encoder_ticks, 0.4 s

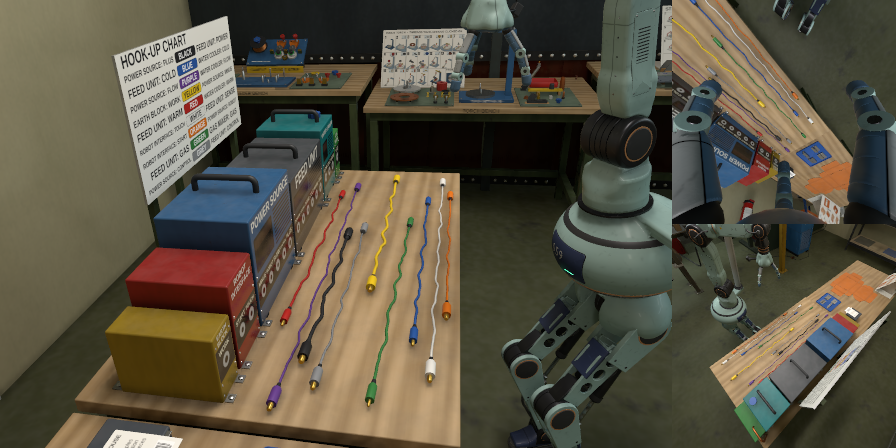R joints -13 -9 87 -2 94 -77, 338 70 467, 0 0 -100, 0 100 0, 142, tips 0 -82 147, 71 41 147, -71 41 147. Torso joints 260. Base. Camera 783 1110 719, -12 -88 -46, -99 16 -5
1898,1941,3042,2025,3113,1172,142,0,-82,147,71,41,147,-71,41,147,260,0,0,2048

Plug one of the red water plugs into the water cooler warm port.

1898,1941,3042,2025,3113,1172,110,0,-65,152,51,29,152,-51,29,152,260,0,0,2048
